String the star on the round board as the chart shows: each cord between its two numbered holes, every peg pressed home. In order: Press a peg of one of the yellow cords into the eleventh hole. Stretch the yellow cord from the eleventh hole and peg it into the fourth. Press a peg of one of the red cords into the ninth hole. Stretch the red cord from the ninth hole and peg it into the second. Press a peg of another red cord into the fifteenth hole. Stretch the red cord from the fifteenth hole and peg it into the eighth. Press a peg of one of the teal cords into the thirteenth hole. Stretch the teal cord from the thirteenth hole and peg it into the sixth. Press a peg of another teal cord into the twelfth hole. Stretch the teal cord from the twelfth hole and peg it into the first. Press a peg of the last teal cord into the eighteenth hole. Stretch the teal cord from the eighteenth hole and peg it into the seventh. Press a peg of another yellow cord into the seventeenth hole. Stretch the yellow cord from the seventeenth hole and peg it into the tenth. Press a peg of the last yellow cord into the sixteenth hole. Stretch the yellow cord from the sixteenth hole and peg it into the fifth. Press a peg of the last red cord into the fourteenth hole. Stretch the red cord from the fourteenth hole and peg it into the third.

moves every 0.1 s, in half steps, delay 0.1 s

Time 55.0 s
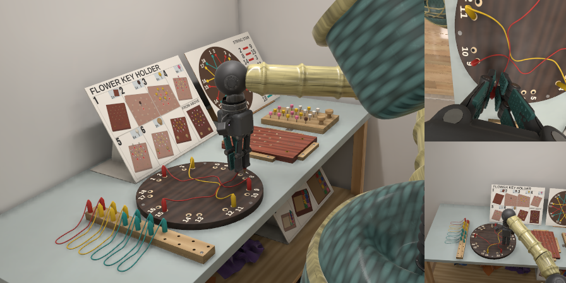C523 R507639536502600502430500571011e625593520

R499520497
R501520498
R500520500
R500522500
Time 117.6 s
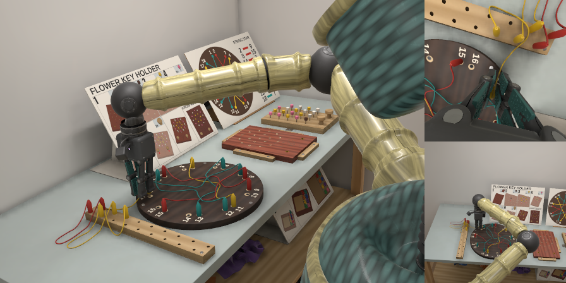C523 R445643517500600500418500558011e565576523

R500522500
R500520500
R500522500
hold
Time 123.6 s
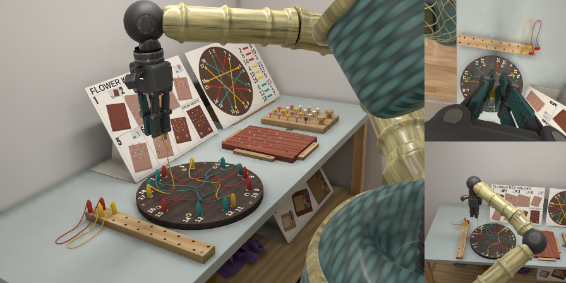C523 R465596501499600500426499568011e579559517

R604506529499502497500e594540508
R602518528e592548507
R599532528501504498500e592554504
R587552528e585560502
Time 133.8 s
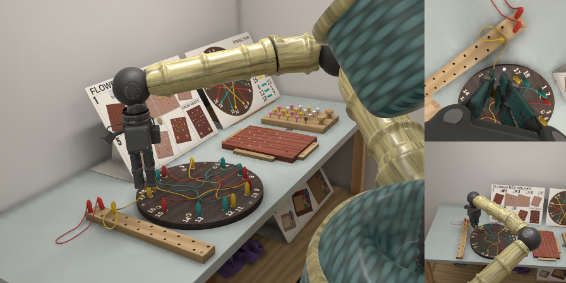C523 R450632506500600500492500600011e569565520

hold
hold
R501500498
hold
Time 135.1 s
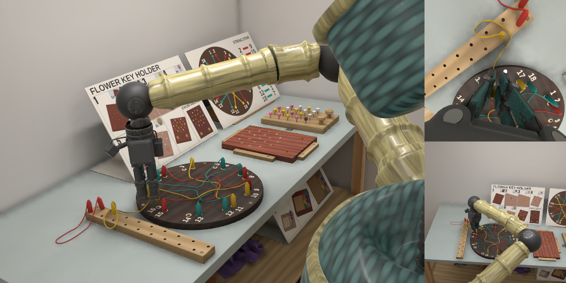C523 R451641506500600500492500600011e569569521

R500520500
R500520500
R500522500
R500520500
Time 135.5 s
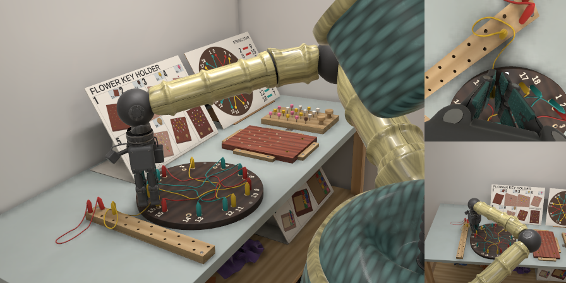C523 R451645506500600500492500600011e568570521

R500520500
R500514500
hold
R500506500
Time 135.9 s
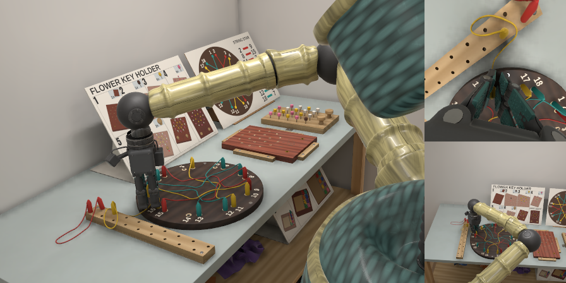C523 R450646506501600500492500600011e568570521

R500500500
R500498500
hold
hold
R500498500500500500512
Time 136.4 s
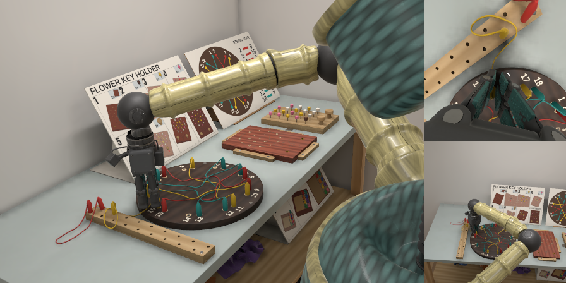C523 R450646506500600500492500600011e568570521

hold
hold
hold
R501486498e502502501
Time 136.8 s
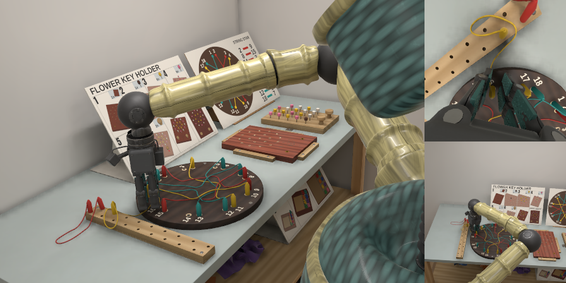C523 R451646506500600500492500600023e568570521

R501464498e504494498
R493446496500494500500e496482492
R481438492500484500500e485478490
R463450487500476500500e466482489
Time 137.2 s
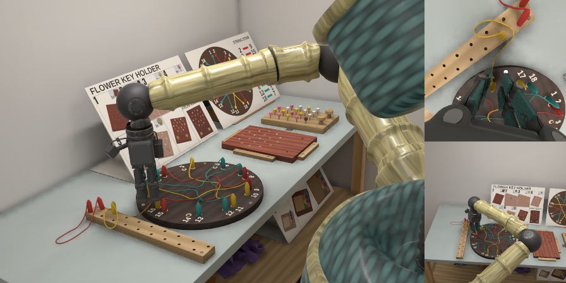C523 R450639506500600500490500600023e569568521

R446474483500468500500e443488488
R436496481501464498500e433496488
R432508478500464500500e430504489
R436512481500466500500e437506489
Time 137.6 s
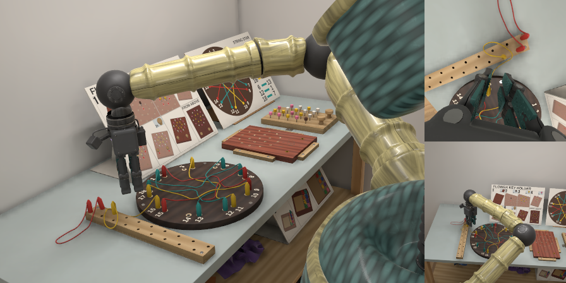C523 R440632503501600500468500595023e558566518

R444510484500468500500e445508489
R454508486501474503500
R471508490501484503500
R485504494500490500500
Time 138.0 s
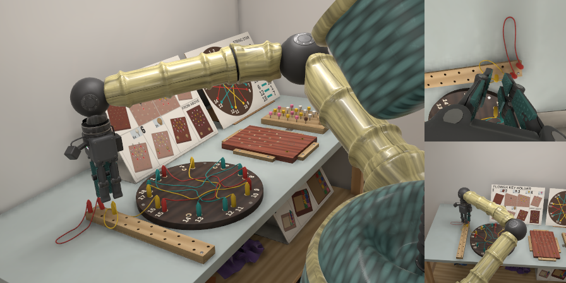C523 R426635499500600500446500584023e545567516

R492500497
hold
hold
hold
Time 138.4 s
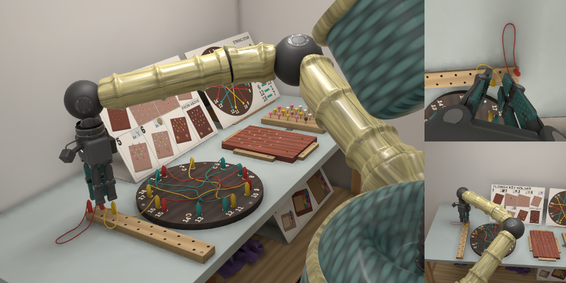C523 R425635499501600500443500582023e543567515

hold
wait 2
R500520500
R500542500
R500544500e502520508
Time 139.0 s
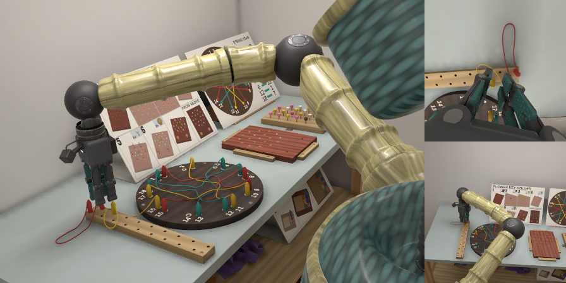C523 R425638499501600500443500582023e543569516

R500532500e500518507
R500520500502500501500
R501512498
hold
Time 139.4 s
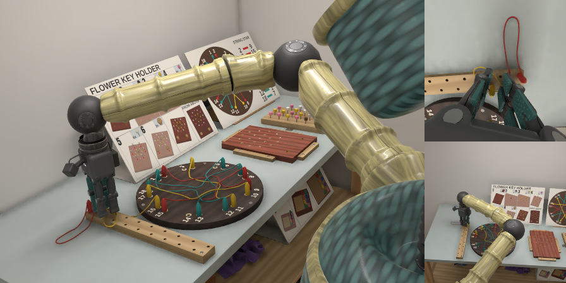C523 R425645499500600501443500582023e543571517

hold
R498500499499500502477
hold
hold
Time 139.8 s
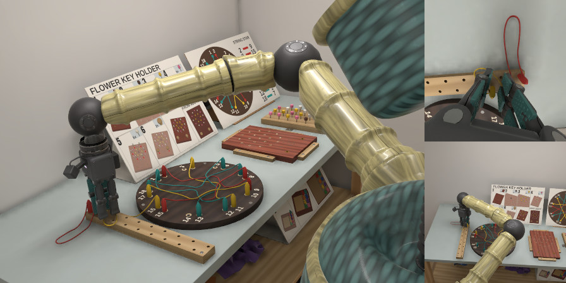C523 R425645499500600500443500582011e543571517

hold
hold
hold
hold
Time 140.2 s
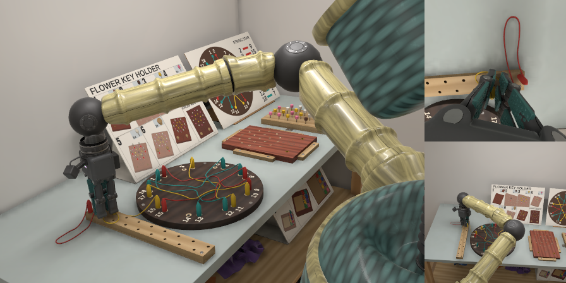C523 R425645499499600500443500582011e543571517

R500482500
R500462500
R501440498e503478492
R501422498e504474491
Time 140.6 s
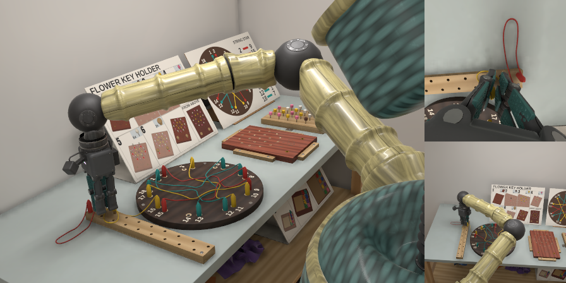C523 R425641499499600500443500582011e544570516

R502408501501502498500e503466488
R504398505501504498500e506460485
R513398513500506500500e513462487
R523402523498506499500e524468492
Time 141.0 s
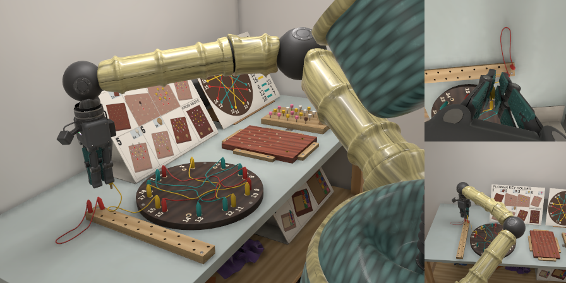C523 R426622499500600501445499583011e545563514

R539414536498506499500e536474497
R551428546500506500500e548482504
R560444558500506500500e558490508
R568458563501506498500e563498511
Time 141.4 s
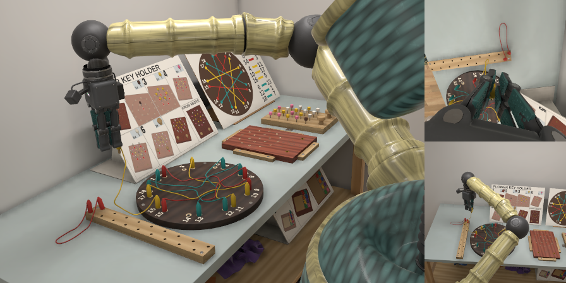C523 R435602509499600500449500586011e557556514

R572472568501506498500e564506512
R574480569501506498500e566512513
R576490570501506498500e566516513
R576498570500506500500e566518513
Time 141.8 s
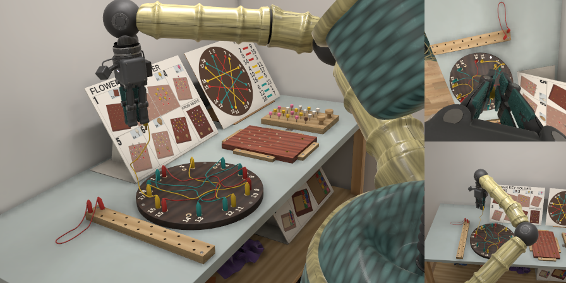C523 R451596524499600500453500588011e571559517

R576504570500506500500e566522513
R576510570501506498500e561526513
R575522568501506498500e560530511
R572534565501506498500e558534510
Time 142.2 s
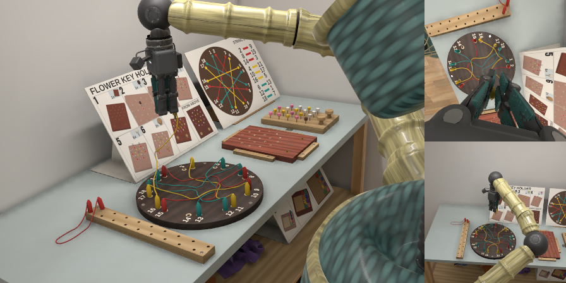C523 R467597540499600500457500590011e586565520

R565550558501508498500e554538510
R556566550500506500500e548540511
R545580540500506500500e544542510
R537586535500506500500e535542509
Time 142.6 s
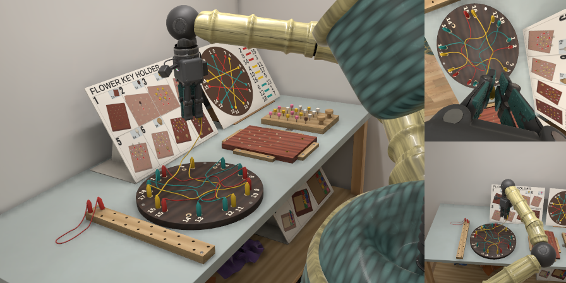C523 R480608551500600500461500592011e595571521

R526586525501506498500e526538508
R516578516e517532507
R507558507500504500500
R502536501
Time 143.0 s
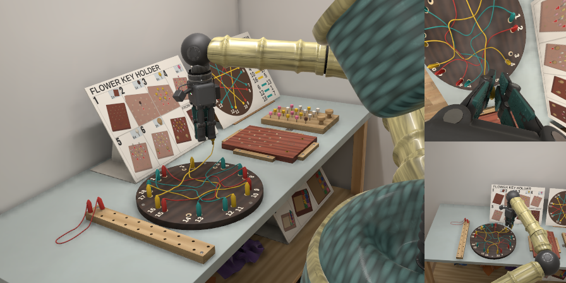C523 R486628557500600500465500594011e601580523

R498516499
R499506497
hold
hold
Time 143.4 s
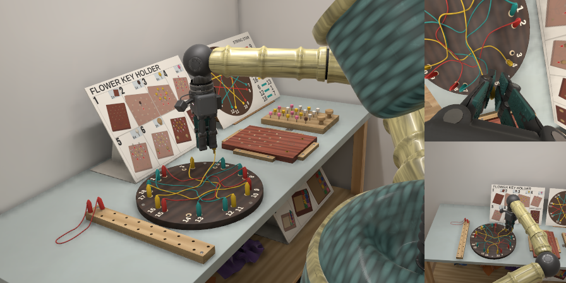C523 R486632557500600500466500594011e601581523

hold
hold
hold
R498514499501500498500
R497530501
